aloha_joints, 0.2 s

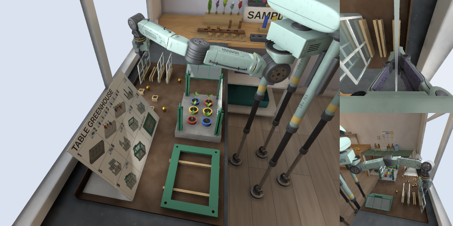R joints 16 103 93 45 -110 -92 57, 729 -469 106, -9 -15 -98, 86 -50 0, 3. Torso joints 618. Base. Camera 939 649 750, -22 -69 -69, -95 33 -2
[0.287, 1.797, 1.615, 0.788, -1.912, -1.605, 1.003, 0.03, 0.618, 0.000, 0.000, 0.000]

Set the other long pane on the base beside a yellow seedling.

[0.310, 1.824, 1.596, 0.738, -1.911, -1.649, 1.018, 0.00, 0.618, 0.000, 0.000, 0.000]
